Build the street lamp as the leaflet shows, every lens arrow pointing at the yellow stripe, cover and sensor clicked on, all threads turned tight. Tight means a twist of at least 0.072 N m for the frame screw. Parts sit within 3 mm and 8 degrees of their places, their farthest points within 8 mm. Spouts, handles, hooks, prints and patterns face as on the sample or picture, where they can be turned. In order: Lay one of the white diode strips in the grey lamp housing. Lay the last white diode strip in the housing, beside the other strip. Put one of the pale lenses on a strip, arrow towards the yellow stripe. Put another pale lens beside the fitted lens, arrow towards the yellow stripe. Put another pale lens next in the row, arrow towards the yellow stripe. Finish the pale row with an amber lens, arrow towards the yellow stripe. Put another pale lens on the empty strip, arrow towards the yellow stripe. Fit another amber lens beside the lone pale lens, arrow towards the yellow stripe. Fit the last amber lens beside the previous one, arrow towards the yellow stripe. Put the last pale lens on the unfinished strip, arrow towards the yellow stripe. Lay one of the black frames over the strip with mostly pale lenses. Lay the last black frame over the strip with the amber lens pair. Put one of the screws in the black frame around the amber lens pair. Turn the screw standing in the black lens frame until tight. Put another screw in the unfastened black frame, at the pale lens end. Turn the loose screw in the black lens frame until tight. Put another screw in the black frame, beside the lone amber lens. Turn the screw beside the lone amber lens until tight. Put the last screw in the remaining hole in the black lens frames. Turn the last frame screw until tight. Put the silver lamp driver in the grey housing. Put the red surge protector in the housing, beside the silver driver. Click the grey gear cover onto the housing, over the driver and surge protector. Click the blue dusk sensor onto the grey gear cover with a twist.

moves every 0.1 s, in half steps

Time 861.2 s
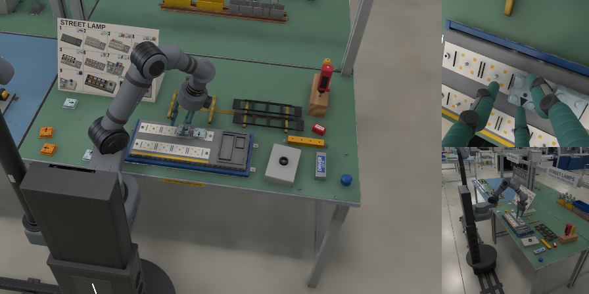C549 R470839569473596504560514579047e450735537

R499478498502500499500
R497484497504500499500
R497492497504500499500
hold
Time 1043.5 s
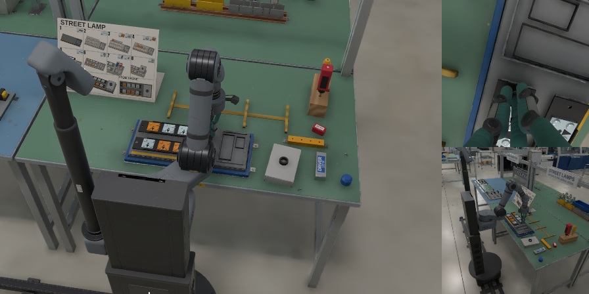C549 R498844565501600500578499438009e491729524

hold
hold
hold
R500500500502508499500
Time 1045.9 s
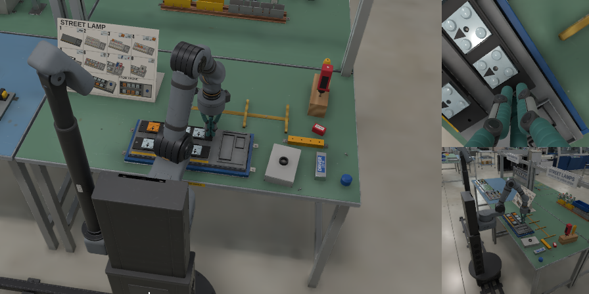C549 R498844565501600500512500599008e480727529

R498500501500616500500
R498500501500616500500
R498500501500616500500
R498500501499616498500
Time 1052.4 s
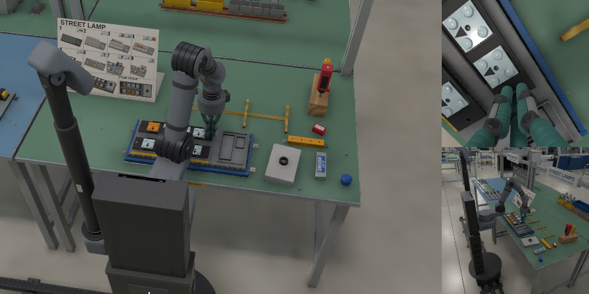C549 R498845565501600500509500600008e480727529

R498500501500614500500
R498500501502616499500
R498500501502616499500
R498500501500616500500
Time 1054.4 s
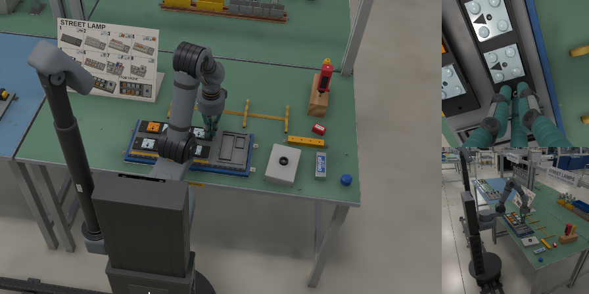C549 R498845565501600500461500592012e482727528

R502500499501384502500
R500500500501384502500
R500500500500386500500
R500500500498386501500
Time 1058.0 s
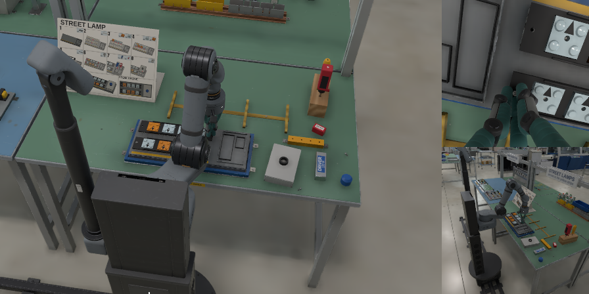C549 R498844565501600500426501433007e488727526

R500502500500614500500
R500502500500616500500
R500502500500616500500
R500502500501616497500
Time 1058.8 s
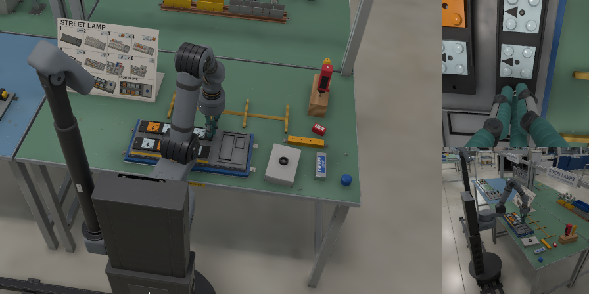C549 R498844565500600500446500584007e482727528

R498502501502616499500
R498502501500616500500
R498502501500616500500
R498502501500616500500
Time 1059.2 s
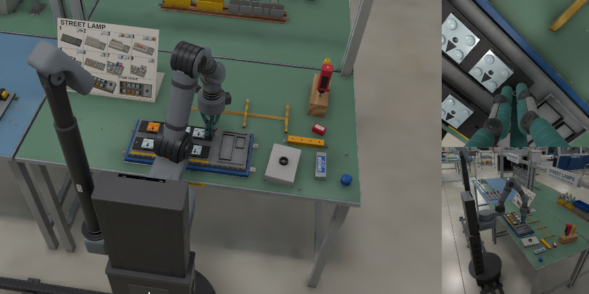C549 R498845565500600500530499595007e479727529

R498502501500614500500
R498502501500614500500
R498502501500616500500
R498502501499616498500
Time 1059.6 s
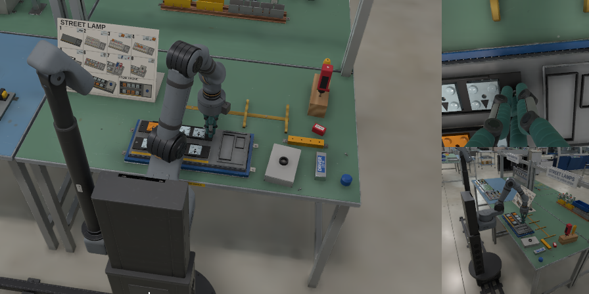C549 R498845565500600500592499539007e477728530

R498502501499590498510
R498502501500544500505
hold
R500502500
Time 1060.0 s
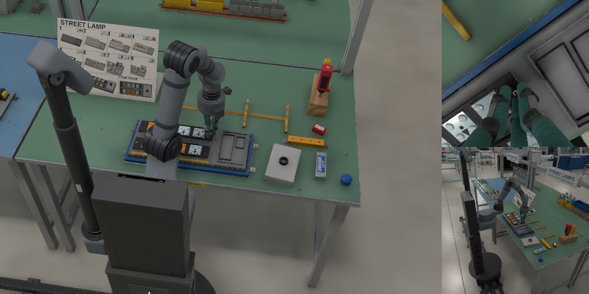C549 R498845565501600500600499498012e475728530

R500502500500472500500
R498502501500426500500
R500502500498394501500
R501502502498382501500
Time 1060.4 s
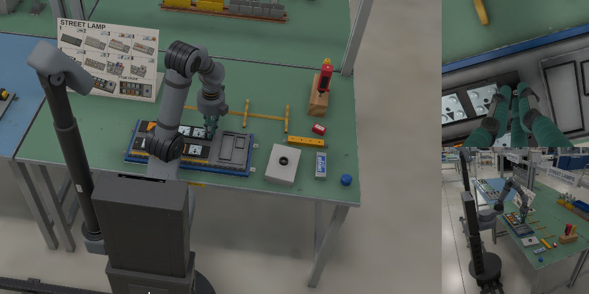C549 R498844565501600500591499542012e476728530

R501502502501382502500
R499502503501382502500
R500500500501382502500
R500500500501382502500
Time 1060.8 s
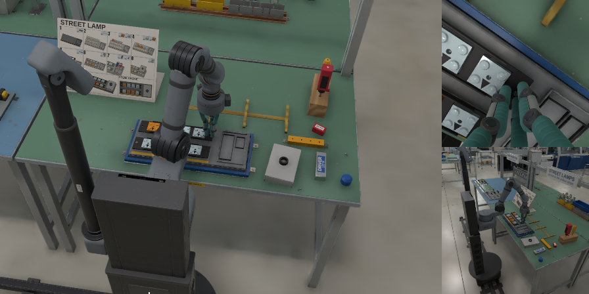C549 R498845565501600500525500597013e479727529

R502500499500384500500
R500500500500386500500
R500500500499384503500e522500491
R500500500499384503500
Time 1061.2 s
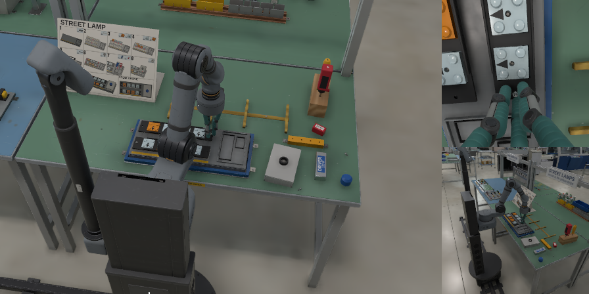C549 R498845565501600500442500581013e482727528

R502500499499384503500
R500500500501384502500
R500500500500386500500
R500500500500384500500
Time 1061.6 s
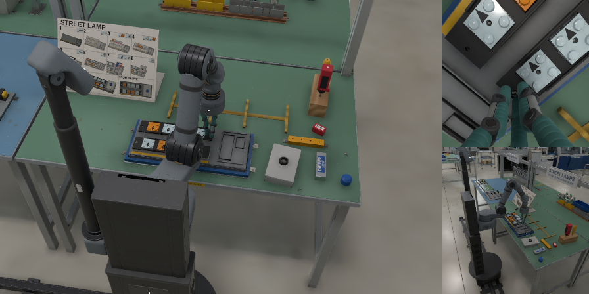C549 R498845565501600500400501508013e485727526

R501500502499384503500
R503500501499384503500
R502500499500386500500
R499500498500384500500
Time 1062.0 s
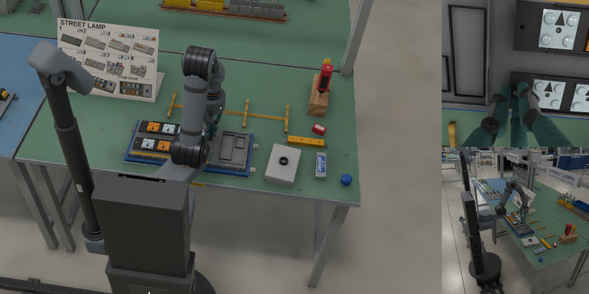C549 R498845565501600500430501429013e488728525

R500500500498384501500
R500500500499386503500
R500500500499386503500
R500500500500384500500
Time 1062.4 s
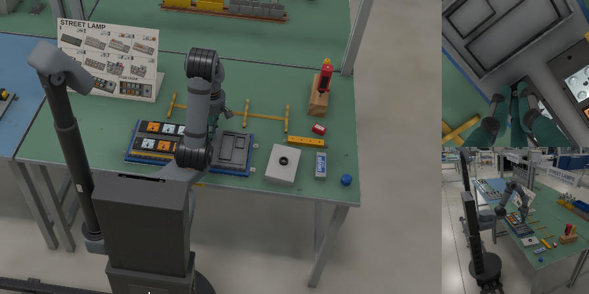C549 R498845565500600500509500400013e490728524

R500500500500384500500
R501500502501384502500
R503500501499410503500
R502500499500456500500
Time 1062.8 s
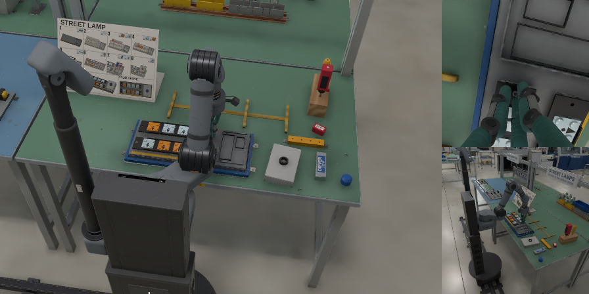C549 R498845565500600500578500437013e492729524

hold
hold
hold
R500500500500500500487
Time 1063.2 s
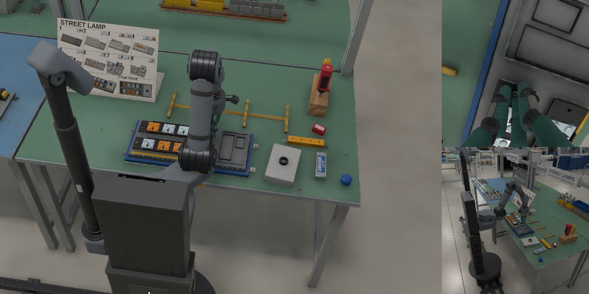C549 R498845565501600500581500441013e492729523

hold
hold
hold
hold
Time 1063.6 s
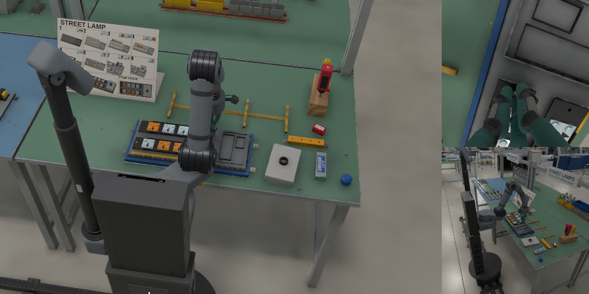C549 R498845565501600500581500441008e492729523

hold
R500498500500526500500
R500498500500574500500
R500498500500604500500
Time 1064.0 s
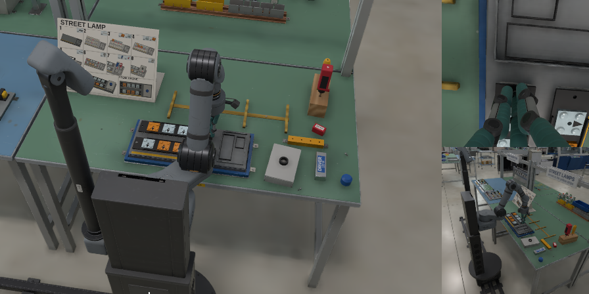C549 R498845565500600500555500417008e491729524

R500498500500614500500
R500498500500616500500
R500498500499616498500
R500498500499616498500
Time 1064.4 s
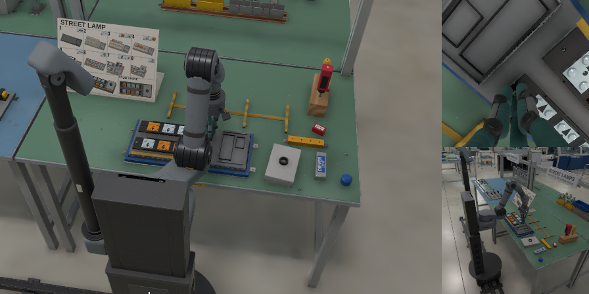C549 R498845565501600500472500404008e489728525

R500500500500616500500
R500500500502614499500
R500500500502614499500
R500500500500616500500
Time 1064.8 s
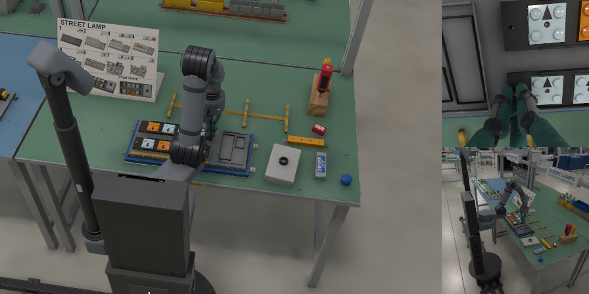C549 R498845565501600500409501459007e487728526

R500500500500616500500
R500500500500616500500
R500500500502616499500
R500500500501614497500
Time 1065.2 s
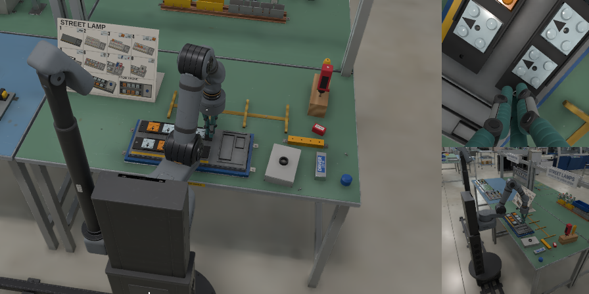C549 R498845565500600500410500544007e485727527

R500500500499614498500
R500500500500616500500
R498500501502616499500
R498500501501614497500
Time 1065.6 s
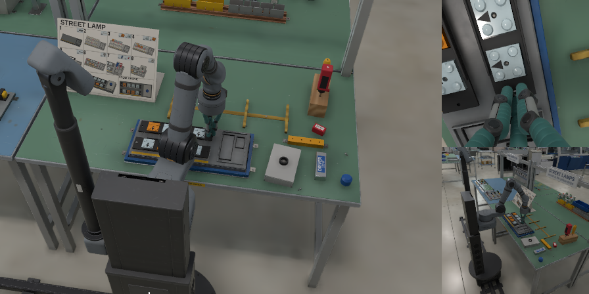C549 R498845565500600500476500597007e482727528

R498500501499614498500
R498500501499616498500
R498500501501616497500
R498500501501616497500
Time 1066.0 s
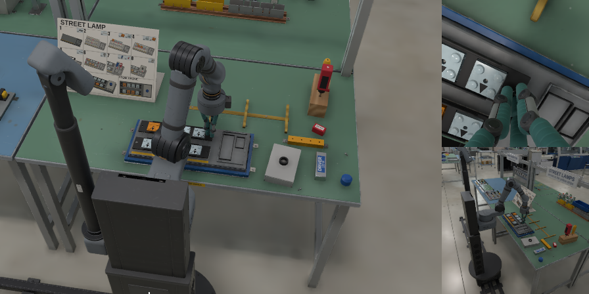C549 R498845565501600500558499581007e479728529

R498500501500614500500
R498500501500614500500
R498500501500616500500
R498500501499590498510
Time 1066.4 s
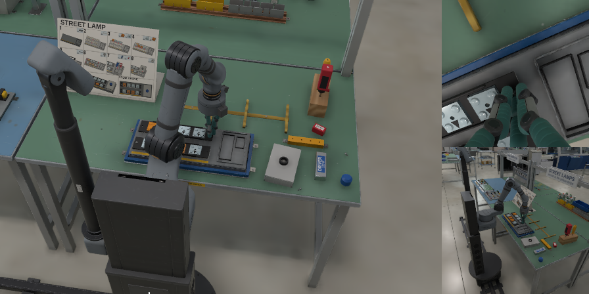C549 R498845565500600500600500510007e476728530

R498500501499544498504
R498500501500510500500
hold
R500500500500472500500
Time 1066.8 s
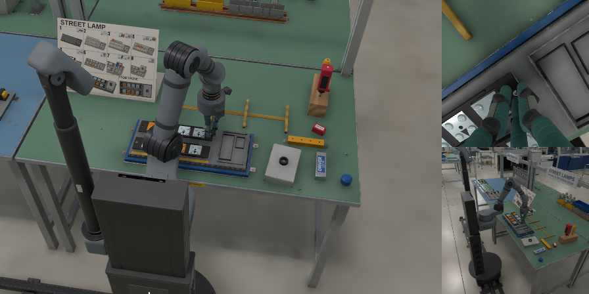C549 R498845565501600500600499502012e475728530

R500500500500428500500
R500500500500396500500
R500500500498386501500
R500500500498384501500
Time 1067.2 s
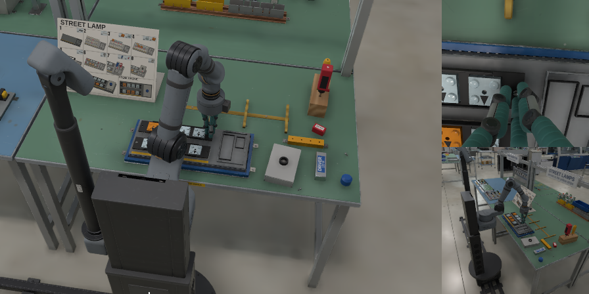C549 R498845565501600500571499570012e477728530

R500500500501384502500
R502500499501384502500
R502500499501384502500
R500500500499386503500
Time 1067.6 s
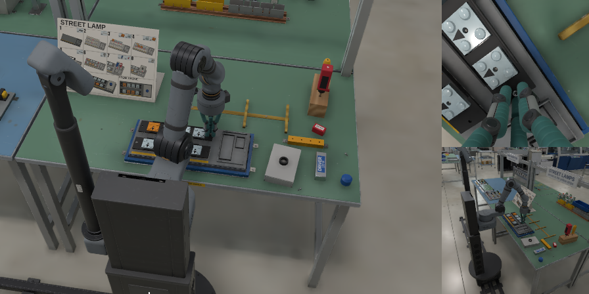C549 R498845565501600500492500600012e479727529

R500500500498386501500e521498493
R500500500500386500500
R502500499501384502500
R500500500499384503500
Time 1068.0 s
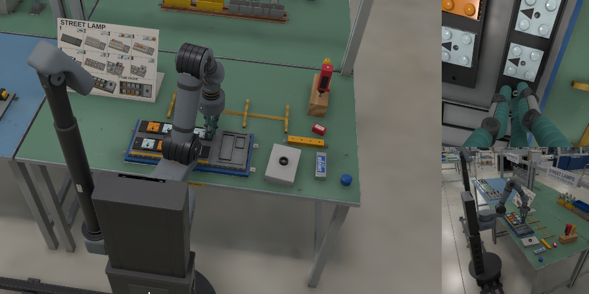C549 R498845565501600500419501558012e483727527

R500500500499384503500
R500500500499386503500
R500500500501386502500
R500500500501384502500
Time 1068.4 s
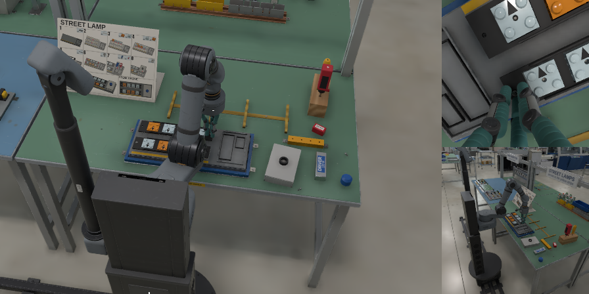C549 R498845565501600500403501476012e486727526

R500500500500384500500
R500500500498386501500
R500500500498386501500
R500500500499384503500
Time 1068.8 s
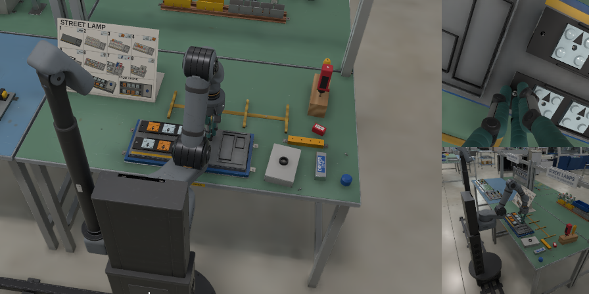C549 R498845565501600500456500410012e488728525

R502500499501384502500
R502500499501384502500
R500500500500384500500
R500500500498386501500
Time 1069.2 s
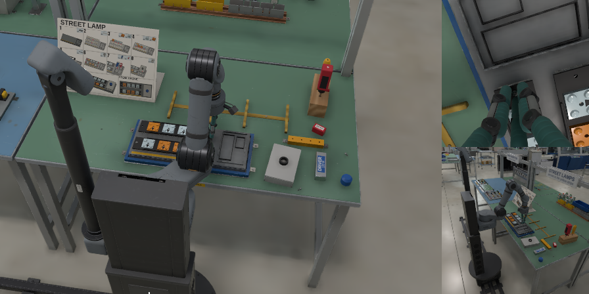C549 R498845565501600500540500408012e491728524

R501500502498386501500
R501500502500410500500
R500500500500456500500
hold
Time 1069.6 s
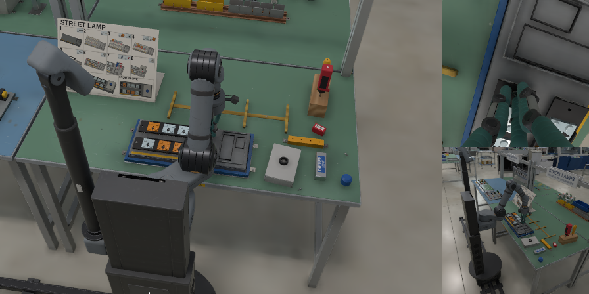C549 R498845565501600500580499441012e491729524

hold
R500500500501502502488
hold
R500500500500500500500
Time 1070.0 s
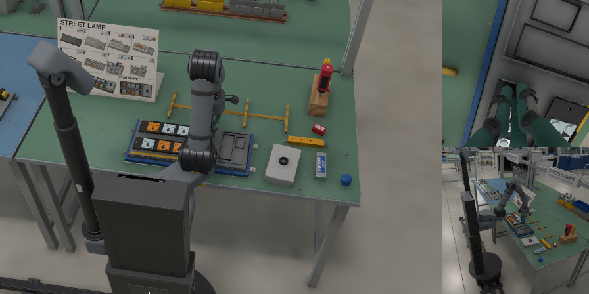C549 R498845565500600500580500440008e492729523

hold
hold
hold
R500500500500508500500
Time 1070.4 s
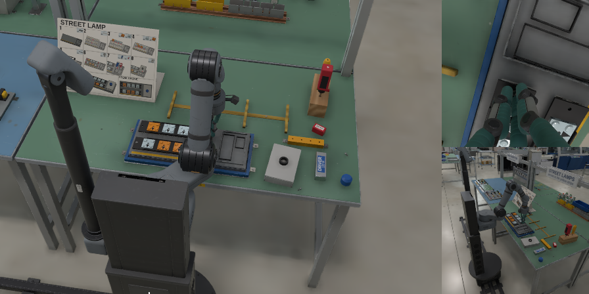C549 R498845565500600500580500440007e492729524

R500500500500546500500
R500500500502588499500
R500500500501608497500
R500500500499612498500
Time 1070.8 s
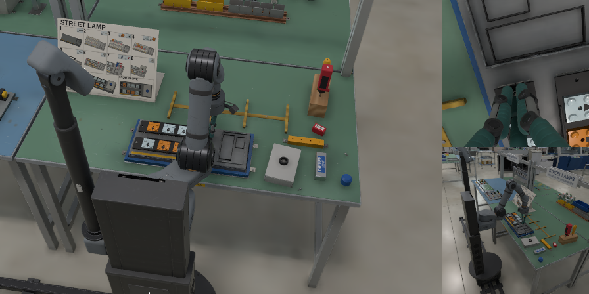C549 R498845565501600500527500404007e491728524

R500500500500610500500
R500500500500610500500
R500500500500612500500
R500500500500612500500
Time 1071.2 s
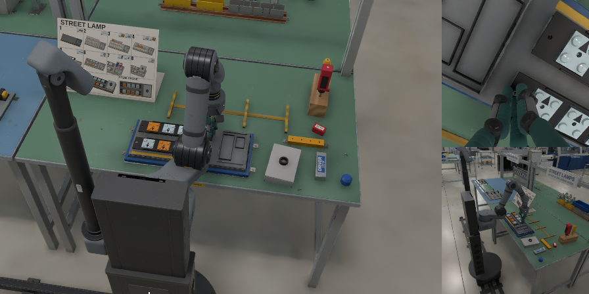C549 R498845565501600500456500410007e489728525

R500500500502612499500
R500500500502610499500
R500500500500610500500
R500500500500612500500
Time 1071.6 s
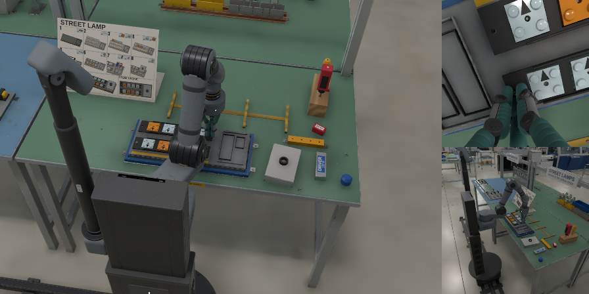C549 R498845565500600500401500483007e487727526

R500500500500612500500
R500500500500610500500
R500500500499612498500
R498500501499612498500
